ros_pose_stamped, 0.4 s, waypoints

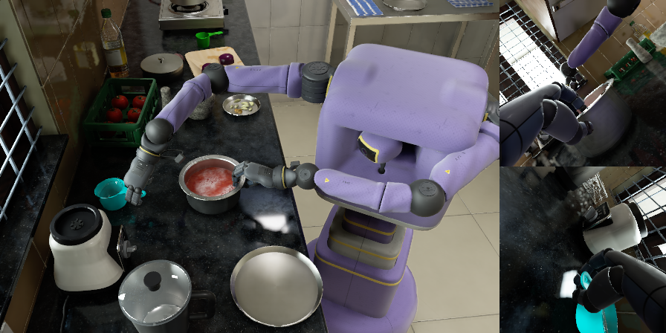R 566 -598 50, 5 -30 -95, 100 9 3, 4, tips 17 28 104, 26 48 105, 7 48 105. L 410 -355 73, 16 -61 -77, -20 75 -63, 3, tips 17 -30 105, 26 -48 106, 7 -48 106. Camera 1177 43 899, -68 -32 -66, -43 90 0
right_pose: {position: {x: 0.5662, y: -0.5977, z: 0.0498}, orientation: {x: 0.669, y: 0.726, z: -0.096, w: 0.123}}
right_gripper: {position: 0.0041}
right_thumb: {thumb_x: 0.0166, thumb_y: 0.0284, thumb_z: 0.1044}
right_index: {index_x: 0.0263, index_y: 0.0482, index_z: 0.1050}
right_middle: {middle_x: 0.0072, middle_y: 0.0482, middle_z: 0.1050}
left_pose: {position: {x: 0.4099, y: -0.3551, z: 0.0729}, orientation: {x: -0.121, y: 0.934, z: -0.334, w: 0.040}}
left_gripper: {position: 0.0030}
left_thumb: {thumb_x: 0.0172, thumb_y: -0.0299, thumb_z: 0.1045}
left_index: {index_x: 0.0263, index_y: -0.0485, index_z: 0.1060}
left_middle: {middle_x: 0.0072, middle_y: -0.0485, middle_z: 0.1060}

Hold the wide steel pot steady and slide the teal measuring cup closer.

right_pose: {position: {x: 0.5662, y: -0.5975, z: 0.0502}, orientation: {x: 0.669, y: 0.726, z: -0.096, w: 0.123}}
right_gripper: {position: 0.0208}
right_thumb: {thumb_x: 0.0167, thumb_y: 0.0222, thumb_z: 0.1054}
right_index: {index_x: 0.0263, index_y: 0.0570, index_z: 0.1060}
right_middle: {middle_x: 0.0072, middle_y: 0.0590, middle_z: 0.1060}
left_pose: {position: {x: 0.4094, y: -0.3547, z: 0.0732}, orientation: {x: -0.120, y: 0.933, z: -0.337, w: 0.040}}
left_gripper: {position: 0.0000}
left_thumb: {thumb_x: 0.0182, thumb_y: -0.0434, thumb_z: 0.1001}
left_index: {index_x: 0.0263, index_y: -0.0375, index_z: 0.1004}
left_middle: {middle_x: 0.0072, middle_y: -0.0422, middle_z: 0.1032}
